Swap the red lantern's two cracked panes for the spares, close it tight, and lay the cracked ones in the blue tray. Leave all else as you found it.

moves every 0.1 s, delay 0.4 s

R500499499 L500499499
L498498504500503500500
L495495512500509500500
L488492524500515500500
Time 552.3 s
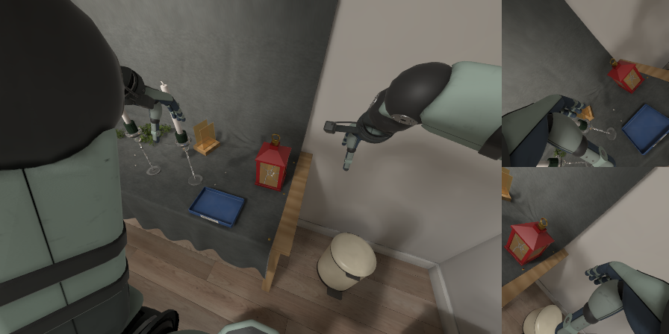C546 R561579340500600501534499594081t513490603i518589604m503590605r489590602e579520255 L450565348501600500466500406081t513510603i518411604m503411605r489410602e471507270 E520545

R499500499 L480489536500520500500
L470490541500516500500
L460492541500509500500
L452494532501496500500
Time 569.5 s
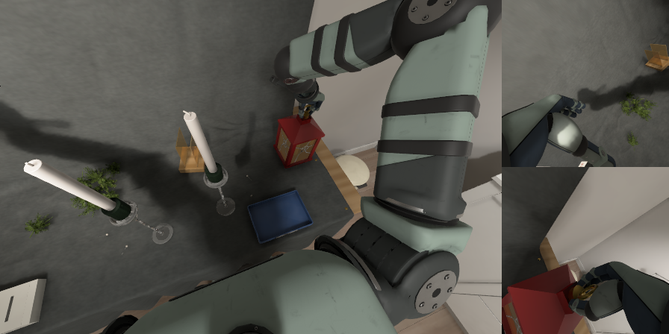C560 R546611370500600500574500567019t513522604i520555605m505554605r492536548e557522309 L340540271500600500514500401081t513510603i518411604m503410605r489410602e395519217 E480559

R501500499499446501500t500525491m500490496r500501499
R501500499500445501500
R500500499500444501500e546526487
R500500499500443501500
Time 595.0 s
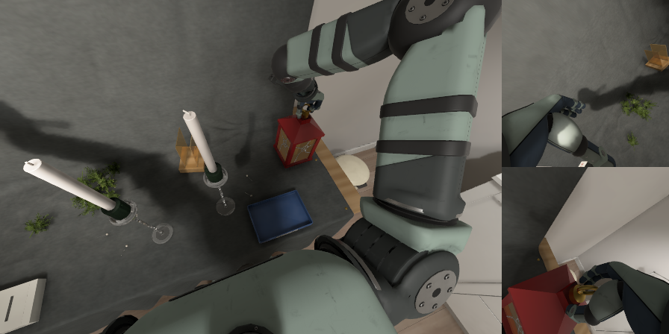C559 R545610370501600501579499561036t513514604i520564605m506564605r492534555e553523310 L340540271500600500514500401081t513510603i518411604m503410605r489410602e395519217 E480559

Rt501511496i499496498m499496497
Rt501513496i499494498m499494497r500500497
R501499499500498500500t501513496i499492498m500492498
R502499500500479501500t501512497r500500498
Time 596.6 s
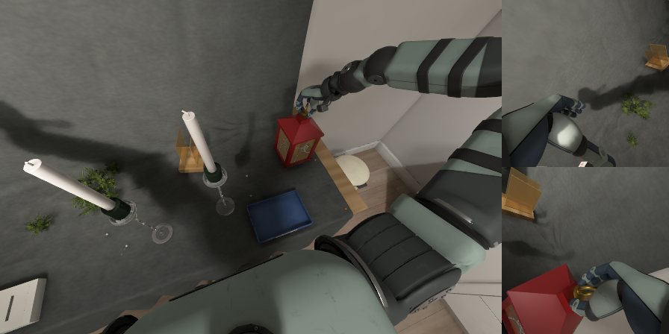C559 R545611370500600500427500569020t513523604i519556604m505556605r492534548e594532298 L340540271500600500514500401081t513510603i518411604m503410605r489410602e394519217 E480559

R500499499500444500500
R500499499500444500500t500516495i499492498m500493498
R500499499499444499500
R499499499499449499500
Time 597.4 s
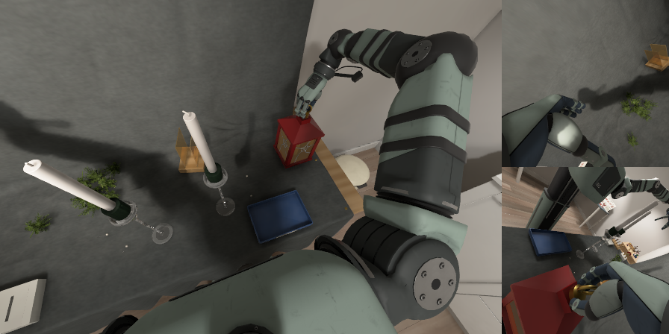C560 R545611370500600500437500422020t513523604i520557605m505556605r492536547e567544320 L340540271500600500514500401081t513510603i518411604m503410605r489410602e395519217 E480559

hold
hold
Rt499510498i499494499m500496499
R500498498500502499500t500502500i500499500m500499500
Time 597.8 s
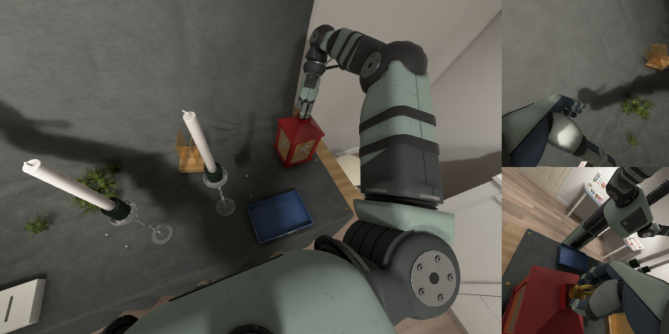C560 R545611370500600500471500404020t513523604i520557605m505555605r492536547e559547323 L340540270500600500514500401081t513510603i518411604m503410605r489410602e395519217 E480559

R500498498500503499500t500499500i500501500m500501500
R500498498501506500500
R501499498501515500500i500501500m500501500
R501500498500525500500t500500499i500501500m500501500
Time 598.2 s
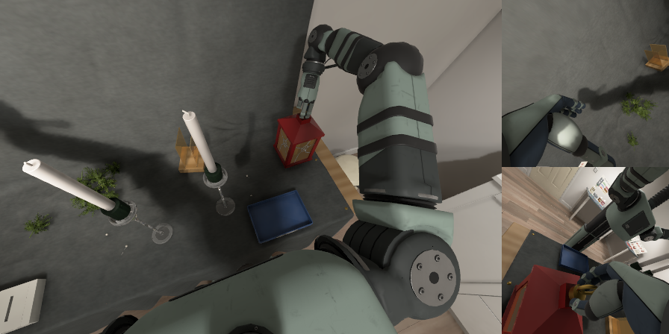C560 R545610370500600500470500404021t513523604i520557605m505556606r492536547e559547323 L340540270500600500514500401081t513510603i518411604m503410605r489410602e395519217 E480559

R502500498500539501500t500497500i500504500m500504500
R502500498500550501500t500493500i500507500m500508500r500499503
R502499498501555500500t500492500i500505500r500498505
R501499498501555500500t500495500r500498506
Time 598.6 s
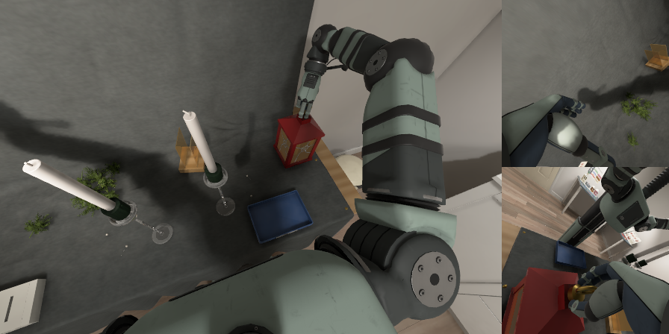C560 R545610370501600501451501413025t513520604i521558605m505557606r492536547e563545322 L340540270500600500514500401081t513510603i518411604m503410605r489410602e395519217 E480559

R500500498500555500500i499501500r500499505
R500500499500556500500r500500504
R500500499501556500500t500501500e534494470
R500500499501556500500
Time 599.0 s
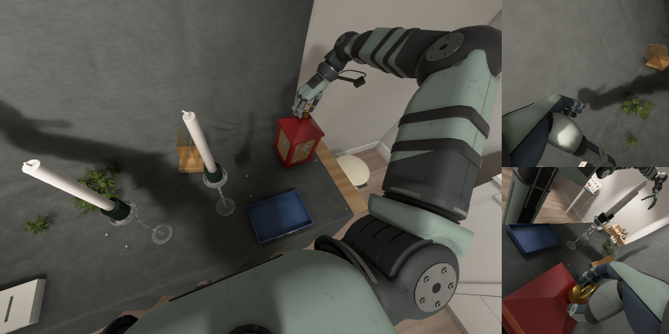C560 R545610370500600501404501473038t512513604i521564605m505565606r492534551e580536312 L340540270500600500514500401081t513510603i518411604m503410605r489410602e394519217 E480559

R500499499500556499500
R501499500500556499500
R500499500501556499500
R500499500501556499500e467480511
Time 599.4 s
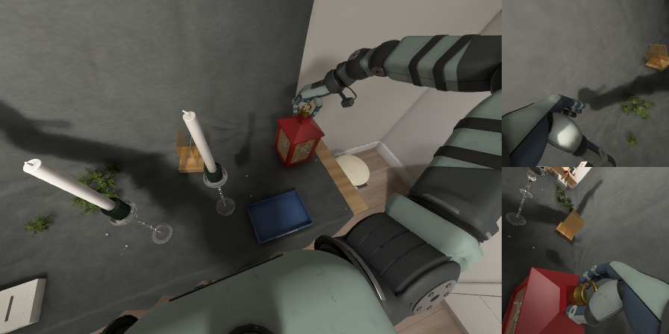C559 R545611370500600500416500554039t513514604i520565605m505565606r492534555e594533299 L340540271500600500514500401081t513510603i518411604m503410605r489410602e394519217 E480559

R500499500501555499500
R501499501501554500500
R501499501501554500500
R501499500501554499500
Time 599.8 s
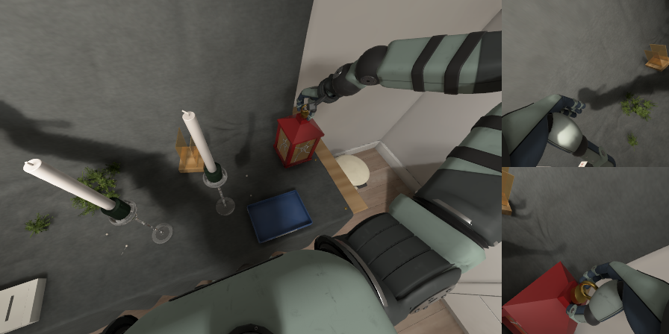C559 R545610370500600500483501599038t513514604i520565605m505565606r492534555e587526299 L340540271500600500514500401081t513510603i518411604m503410605r489410602e394519217 E480559

R500499499501544499500
R500500499501530500500
R501500499500516501500
R502500499
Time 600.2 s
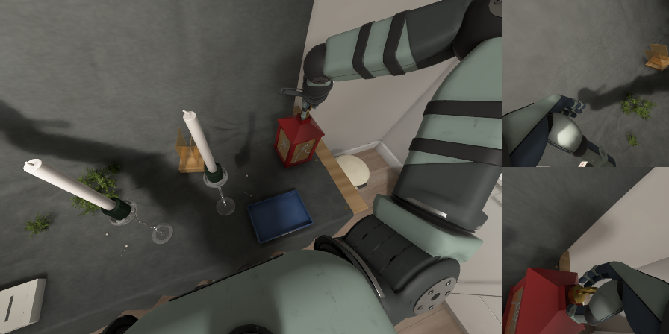C559 R546610370500600500559500581038t513514604i520565605m505565606r492534555e562521308 L340540271500600500514500401081t513510603i518411604m503410605r489410602e395519217 E480559

R502500499500501500500
hold
hold
Rt500501500i500499500m500498499
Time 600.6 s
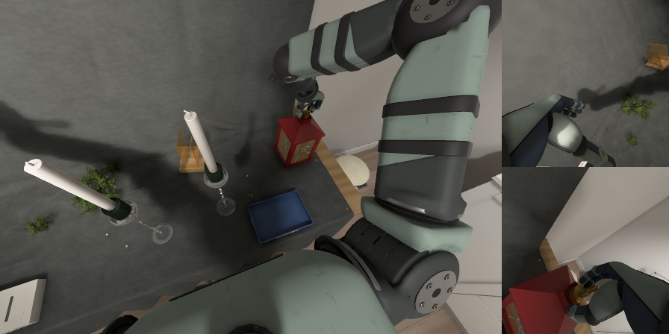C560 R545610370500600501579500561038t513514604i520565605m505565606r492534555e554523310 L340540271500600500514500401081t513510603i518411604m503410605r489410602e395519217 E480559

Rt500504500i500495500m500494499
Rt500508500i500492500m500491500
Rt500511500i500490500m500490500
Rt500503500i500499500m500499500
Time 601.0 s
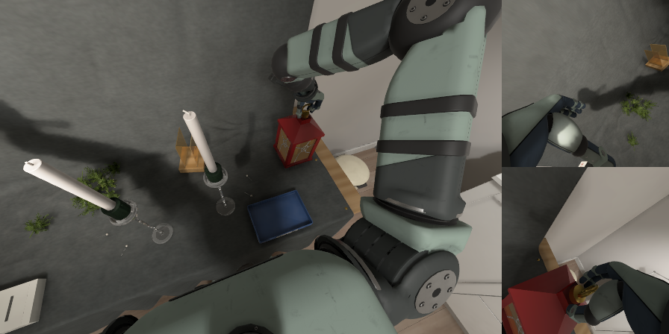C559 R545610370500600501579499561038t513514604i520565605m505565605r492534555e554523311 L340540271500600500514500401081t513510603i518411604m503410605r489410602e395519217 E480559

Rt501506498i500498499m500498498r500500498
Rt501512496i499496498m500496497
Rt501513496i499494498m500494497r500500497
R502499499500497500500t501513497i499492498m500492498
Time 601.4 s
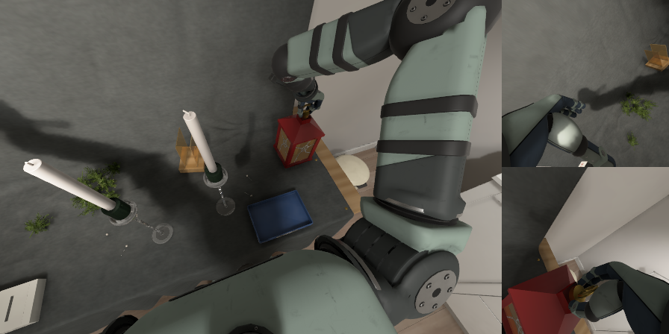C560 R545610370500600501579499561024t513521604i520557606m505558606r492534555e553523310 L340540271500600500514500401081t513510603i518411604m503410605r489410602e395519217 E480559

R502499499500479500500r500500498
R502500499499458500500r500500498e545494486
R502500498499447501500t501514496i499493499m500492498r500500498
R502500498500446501500t500514496r500500498
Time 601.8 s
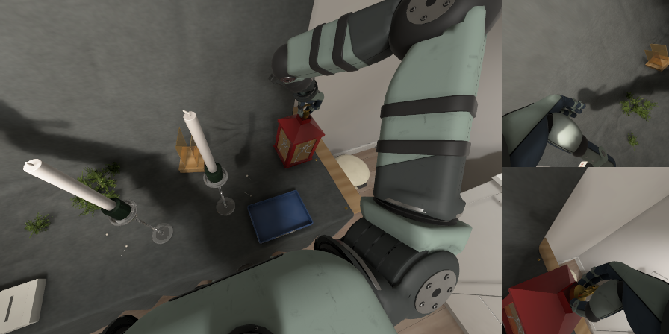C560 R545611370500600500578499562022t513523603i520557605m505558604r492534552e554523310 L340540271500600500514500401081t513510603i518411604m503410605r489410602e395519217 E480559

R502500499500446501500
R501500499499446501500t498513496r500500498
R500501499499445501500
R500500500500444501500
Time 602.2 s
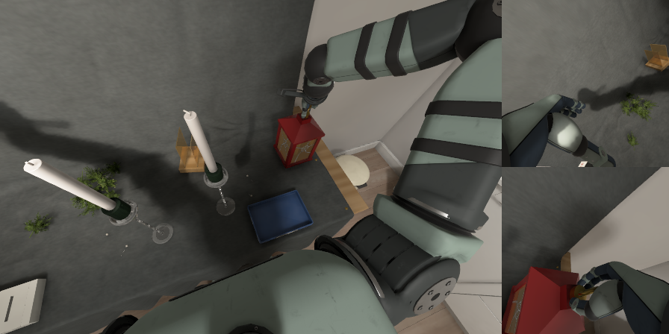C559 R545610370500600500520499598020t515524604i520556605m505557605r492534550e576522303 L340540271500600500514500401081t513510603i518411604m503410605r489410602e395519217 E480559

R501500500500444501500t499512497i500495499m500494498r500501499
R501500500500444500500t499514496m500494498
R501499500500443500500
R500499501500443500500r499501499
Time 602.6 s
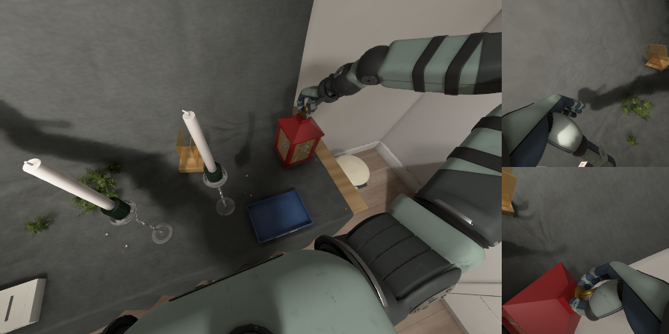C559 R545610370500600500443500582019t514523604i519555605m505556605r492534548e594531297 L340540271500600500514500401081t513510603i518411604m503410605r489410602e394519217 E480559

R500499501500444500500i499495498
R500499500500444500500
R500499500499444500500
R499499500499444500500
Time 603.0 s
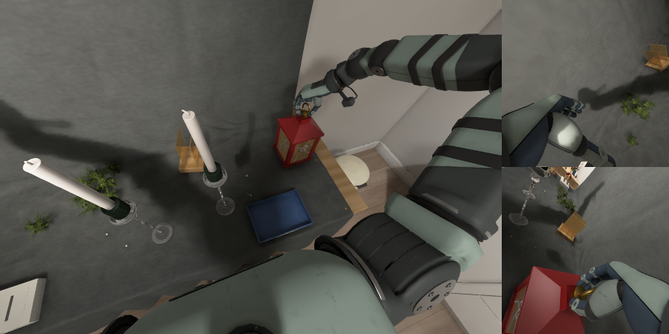C559 R545610370500600501401500513019t514523604i520555605m505556605r492535548e588534305 L340540271500600500514500401081t513510603i518411604m503410605r489410602e394519217 E480559

R498499499500449499500
R498498499500456499500
R498498499499466499500e470514512
R498498498499475499500
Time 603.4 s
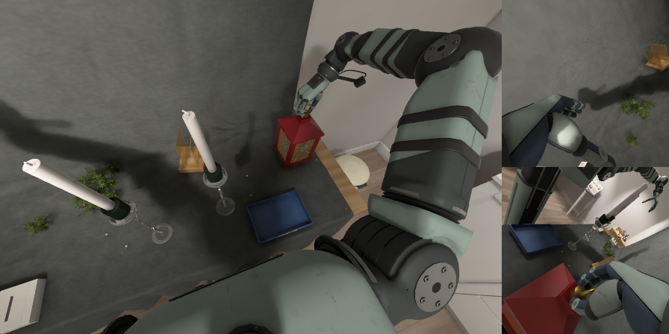C560 R546610370499600501424500435019t514524604i520555605m505557605r491536547e571541318 L340540271500600500514500401081t513510603i518411604m503410605r489410602e394519217 E480559

R498498498500485500500
Rt497513496m500492497
hold
hold
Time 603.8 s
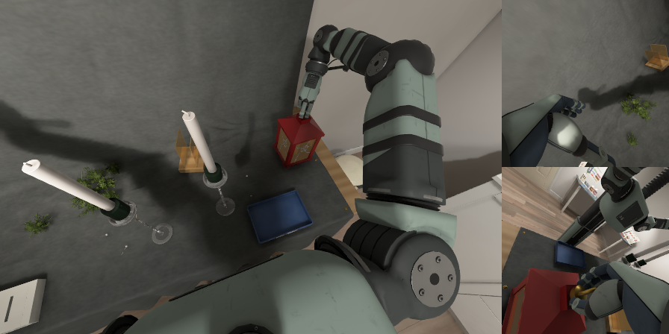C560 R546611370500600500467500406019t514524604i520555605m505557605r491536547e560547323 L340540270500600500514500401081t513510603i518411604m503410605r489410602e395519217 E480559

R498498499500501499500t498512497m500493498
R498498499500502499500t499505499i500498500m500497499
R498497499500503500500t501500500i500501500m499500500
R498498499501506500500t500499500m500501500
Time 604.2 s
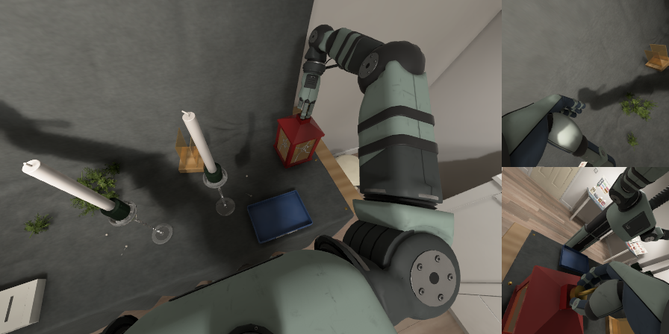C560 R545611370500600500472500404019t513524604i520555605m505557605r491536547e559547323 L340540270500600500514500401081t513510603i518411604m503410605r489410602e394519216 E480559

R499498499501515500500i500501500
R499499498500526500500t499500500m500501500
R500500498500539500500t499499500i500501500m500502500
R501500498500550500500t500495500i499505500m500505500r500499501
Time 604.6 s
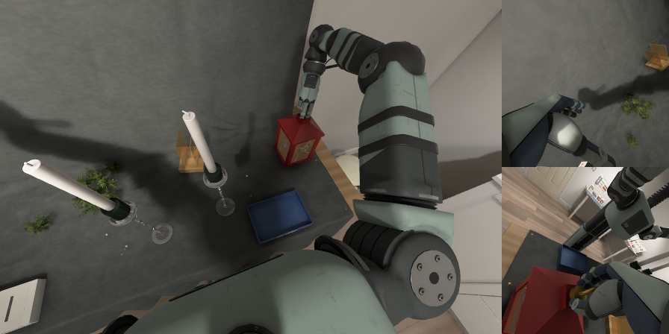C560 R545610370500600501467500406023t514522604i520557605m504558605r491536547e560547323 L340540271500600500514500401081t513510603i518411604m503410605r489410602e395519217 E480559

R502499498500555500500t500492500i500507500m500506500r500499504
R501499498500556500500t500492500
R500500498500556500500t499496500i500503500r501499505
R500500498501556500500r501499505e539491469
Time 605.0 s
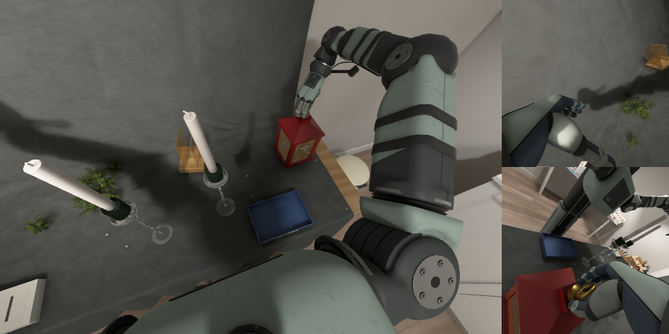C560 R545610370500600501423501437027t513520605i520559605m505560605r491536547e571541318 L340540270500600500514500401081t513510603i518411604m503410605r489410602e395519216 E480559

R500500499501555499500t500501500m501500500
R500500499500555499500
R500500500500556500500r500500501
R501500500501556500500e502492491
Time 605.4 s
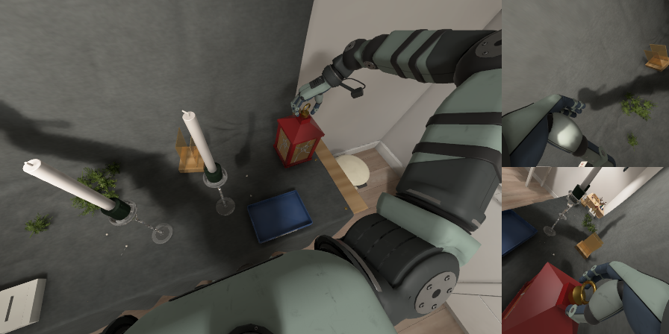C559 R545610370500600500401500515039t513513605i520565605m505565605r492534553e588534305 L340540271500600500514500401081t513510603i518411604m503410605r489410602e394519217 E480559

R501499500501556499500
R501498500501556499500
R500498500501555499500
R500499500501554499500
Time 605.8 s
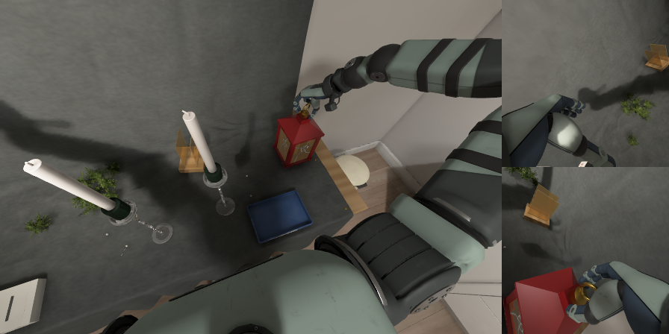C559 R545611370500600499445500583038t513514605i520565605m506565605r492534555e595531297 L340540271500600500514500401081t513510603i518411604m503410605r489410602e394519217 E480559

R500499500501555499500
R500499501501555500500e437501524
R500499500501544500500
R501500499500530500500
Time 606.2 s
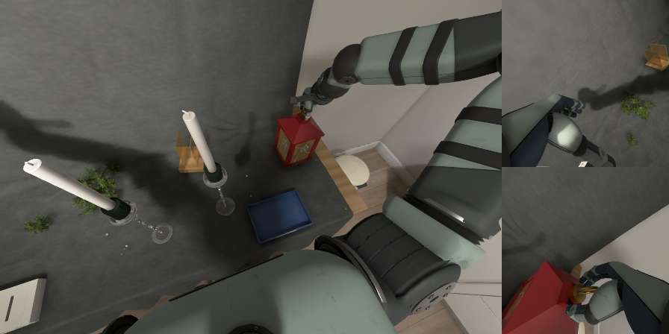C559 R545610370500600500523500597038t513514605i520565605m506565605r492534555e576522303 L340540271500600500514500401081t513510603i518411604m503410605r489410602e395519217 E480559

R502500499500516500500
hold
hold
hold
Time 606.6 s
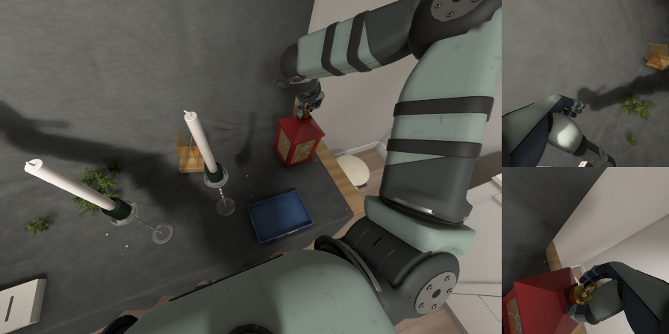C560 R545610370501600500576499565038t513514605i520565605m506565605r492534555e556523310 L340540271500600500514500401081t513510603i518411604m503410605r489410602e395519217 E480559

Rt500502500i500499500m500498500
Rt500505500i500495500m500495500
R501500499t500508500i500492500m500491500
Rt500510500i500490500m500495500
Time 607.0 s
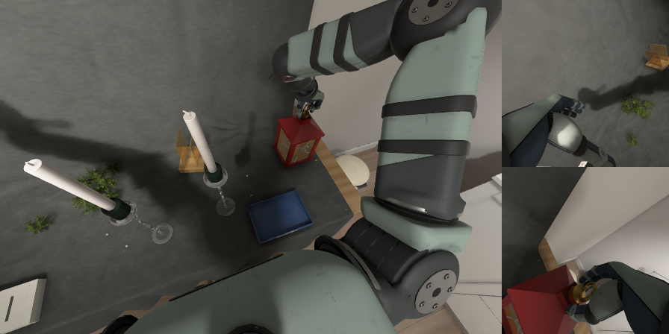C559 R545610370500600501579499561038t513514605i520565605m506565605r492534555e554523311 L340540271500600500514500401081t513510603i518411604m503410605r489410602e395519217 E480559

Rt500504500i500495500m500494500
Rt500504500m500499500
Rt500504499i499497499m499496499
Rt501511497i499494498m499494497r500500498
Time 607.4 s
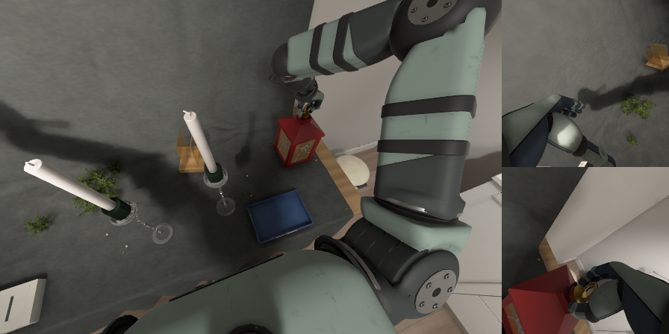C560 R545610370501600500579499561025t513521605i520558605m506559606r492534555e554523311 L340540271500600500514500401081t513510603i518411604m503410605r489410602e395519217 E480559

R501500499500497500500t501517494i499491497m499491496
R502500499500479500500t501516495r500500497
R502500499500458501500t501516495i499491498m500491497
R502500498500447501500r500500498
R502500498499446501500r500500498
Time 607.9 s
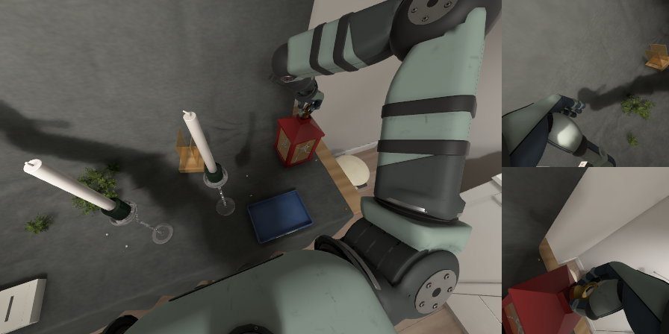C560 R545610370501600500578499562020t513523604i520556605m505557605r492534554e555523311 L340540271500600500514500401081t513510603i518411604m503410605r489410602e395519217 E480559

R501501499499446501500t500516495r500500498e563518480
R500501499500446501500
R500501499500445501500r500500498
R501501499500444500500
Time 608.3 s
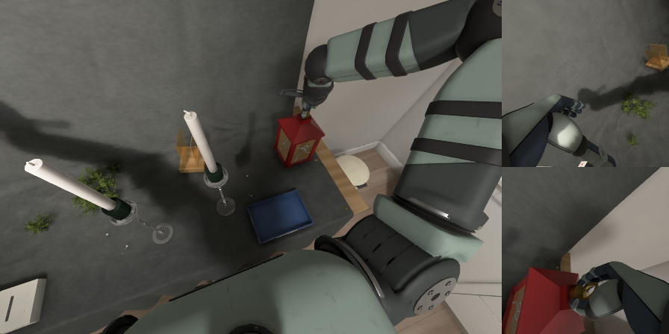C559 R545610370500600500520500598020t514524604i520556605m505557605r492534551e576522303 L340540271500600500514500401081t513510603i518411604m503410605r489410602e395519217 E480559

R501500500500444500500
R500500500499444500500r500501498
R500500500499443500500
R500500500500443500500
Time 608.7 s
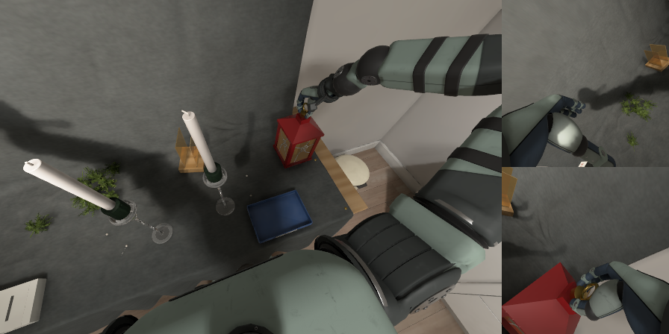C559 R545610370500600501443500582019t513523604i520555605m505556605r492534549e594531297 L340540271500600500514500401081t513510603i518411604m503410605r489410602e394519218 E480559

R500500500500444500500
R500499500499444500500m500493498r499501500
R500499500499443500500
R499499500500444500500
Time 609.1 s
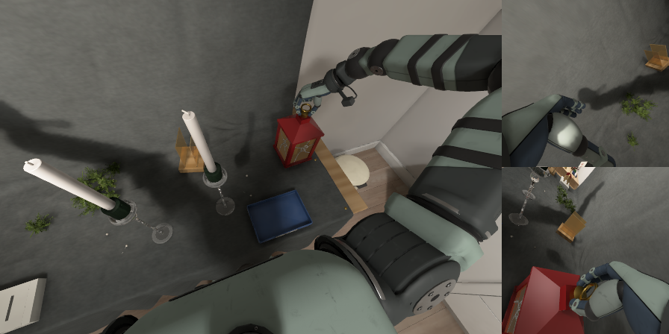C559 R545610370500600501401500513020t513523604i520554605m505555605r492535547e588534305 L340540271500600500514500401081t513510603i518411604m503410605r489410602e394519217 E480559

R499499500500449500500
R499499500499456499500
R499499499499466499500
R499499499500475499500e478508507
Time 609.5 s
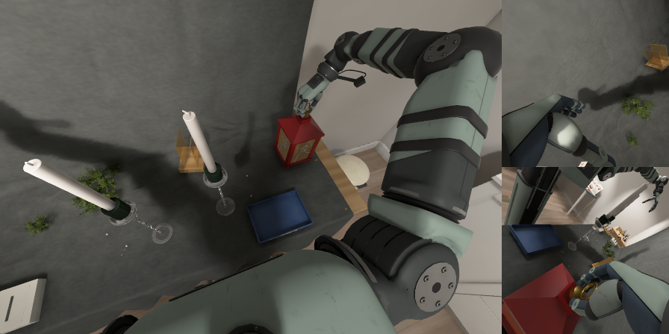C560 R545610370500600501424501435020t513523604i520555605m505556605r491536547e571541318 L340540271500600500514500401081t513510603i518411604m503410605r489410602e395519217 E480559

R499498499500486500500
R499495499
R499495499500499499500
hold
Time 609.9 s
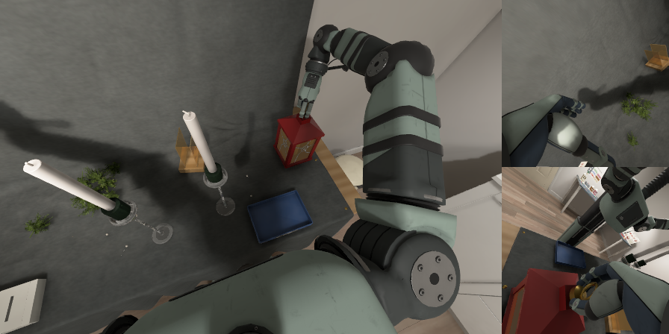C560 R546610370500600501467501406019t513523604i520555605m505556606r491536547e560547323 L340540271500600500514500401081t513510603i518411604m503410605r489410602e395519217 E480559

hold
hold
hold
hold
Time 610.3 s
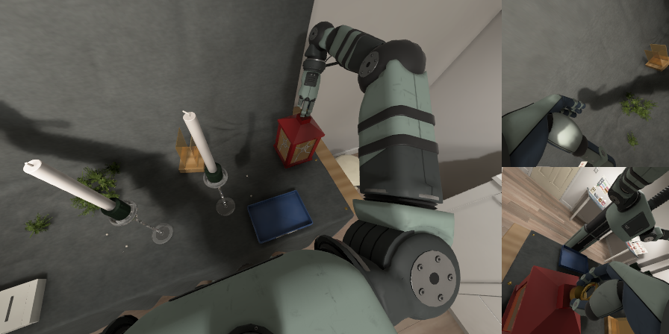C560 R545609370500600501472501404019t512523604i520555605m505556606r491536547e559546323 L340540271500600500514500401081t513510603i518411604m503410605r489410602e395519217 E480559

R501499498
R501499497
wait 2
R501490499
R499483498
R489487494
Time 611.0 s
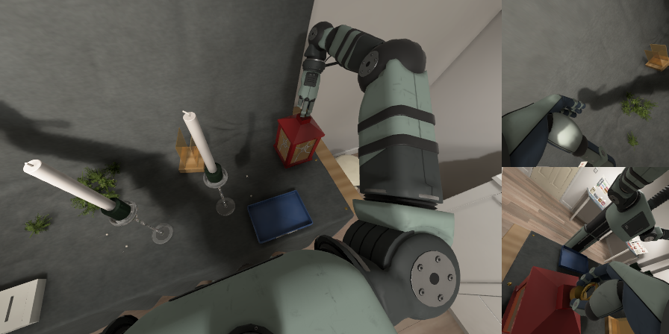C560 R545609370501600501472501404019t512523604i520555605m505556606r491536547e559546323 L340540270500600500514500401081t513510603i518411604m503410605r489410602e395519217 E480559

R477499489
R466515486
R458528483
R454534481
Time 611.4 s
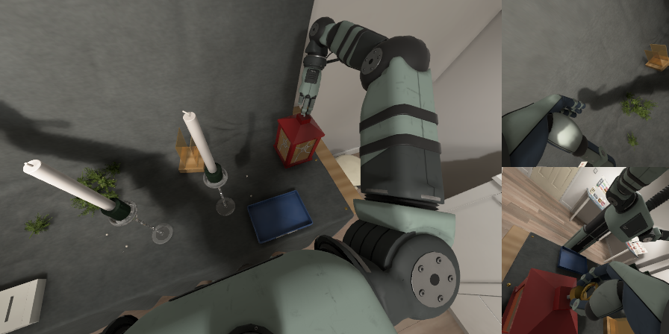C560 R544605369501600501472501404019t512523604i520555605m505556606r491536547e558543322 L340540270500600500514500401081t513510603i518411604m503410605r489410602e395519217 E480559

R454535481
R454535481
R454535481
R454536481
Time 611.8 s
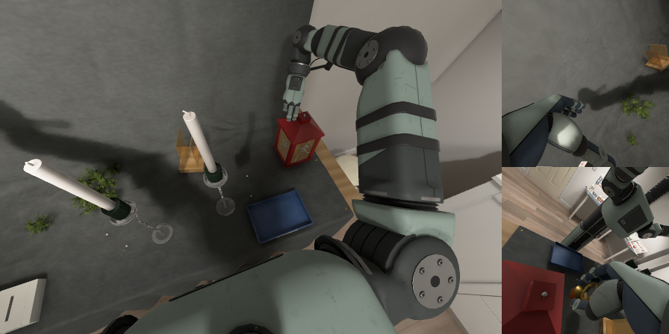C560 R528613363501600501472501404019t512523604i520555605m505556606r491536547e551542322 L340540271500600500514500401081t513510603i518411604m503410605r489410602e395519217 E480559

R454536481
R454535481
R454535481
R455535481
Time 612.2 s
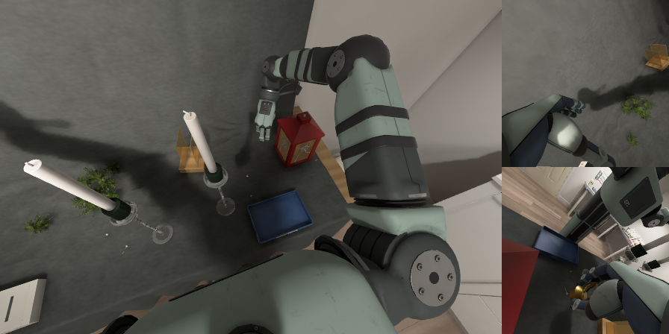C560 R508628356501600500472500404019t512523604i520555605m505556606r491536547e540548324 L340540270500600500514500401081t513510603i518411604m503410605r489410602e395519217 E480559

R457534483
R465531486
R475527489
R486521493
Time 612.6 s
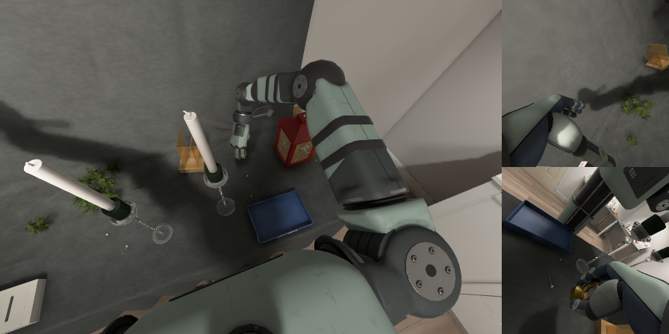C560 R487644347501600500472500404019t512523604i520555605m505556606r491536547e527560324 L340540271500600500514500401081t513510603i518411604m503410605r489410602e395519217 E480559

R495516496
R499514498t502516495i498491497m500491496
R501514499
R502514499
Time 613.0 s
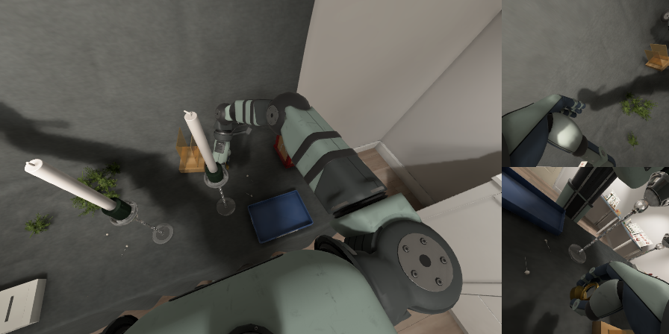C560 R473658342501600500472500404019t512523604i520555605m505556606r491536547e519574321 L340540271500600500514500401081t513510603i518411604m503410605r489410602e396519217 E480559

R502513499
R501507499
hold
hold
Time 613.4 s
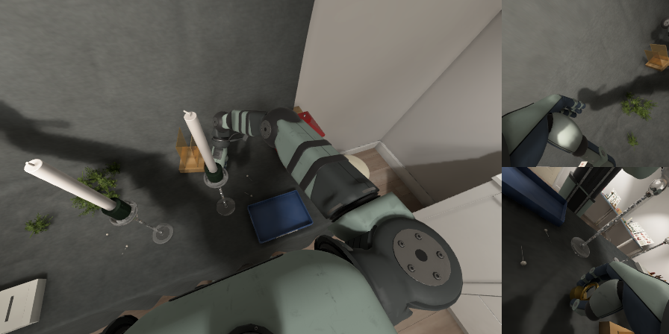C560 R472664342500600500471500404019t512523604i520554605m505556605r491536547e518581320 L340540271500600500514500401081t513510603i518411604m503410605r489410602e395519217 E480559

hold
R501501499500499500500t501513496i499494498m500494498
Rt500504499i500498499m500498499
Rt500499500i500501500m500501500
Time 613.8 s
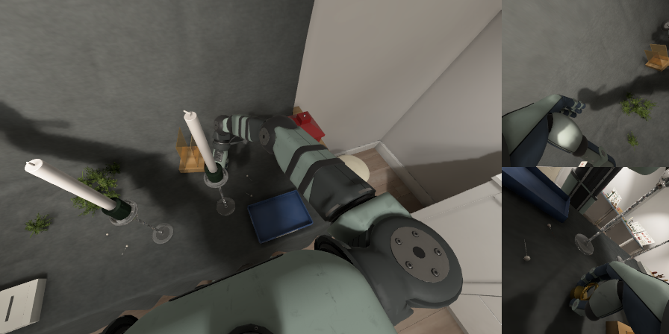C559 R472667342500600500471500404019t513523604i520554605m505556605r491536547e517583320 L340540271500600500514500401081t513510603i518411604m503410605r489410602e395519217 E480559

R502500499
R502500499500499500500t500499500i500501500m500501500
R502497499i500501500m500501500
R502489498t500497500i500503500m500503500
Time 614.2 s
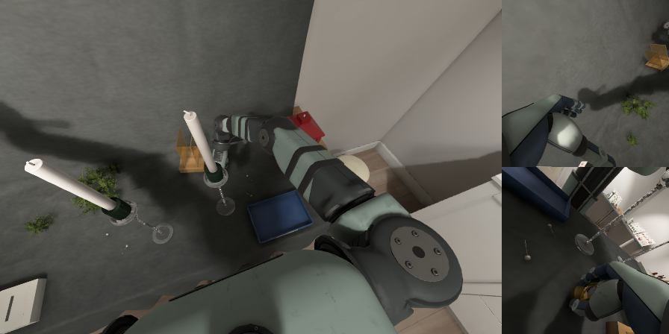C559 R472667342500600500472500404021t513522604i520555605m505556605r491536547e517583319 L340540271500600500514500401081t513510603i518411604m503410605r489410602e395519217 E480559

R502478499t500493500i500507500m500506500r500499502
R502465501t500490500i500510500m500510500r500499504
R504456505500501500500t500489500i500512500m500511500r500499504
R508450514500504500500t500489500i500512500m500512500r501499505
